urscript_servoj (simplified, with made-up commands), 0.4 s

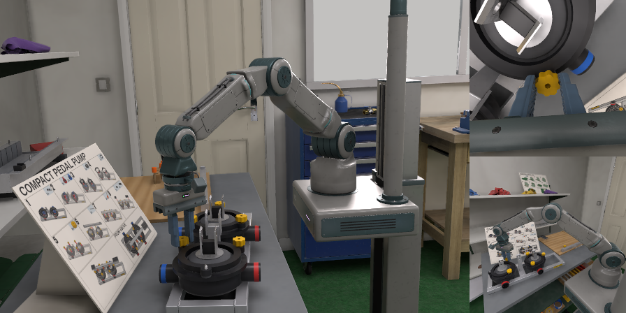R joints -43 49 1 66 -1 65 -83, 528 447 977, 0 0 -100, 80 60 0, 28. Torso joints 545. Base. Camera 466 1494 1399, -6 -97 -22, -100 7 -4
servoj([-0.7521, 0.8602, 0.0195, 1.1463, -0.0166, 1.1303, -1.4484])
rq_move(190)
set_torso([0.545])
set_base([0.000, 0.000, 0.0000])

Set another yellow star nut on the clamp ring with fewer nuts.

servoj([-0.8754, 0.8691, -0.2107, 1.1541, 0.1788, 1.1293, -0.5742])
rq_move(255)
set_base([0.000, 0.000, -0.0006])
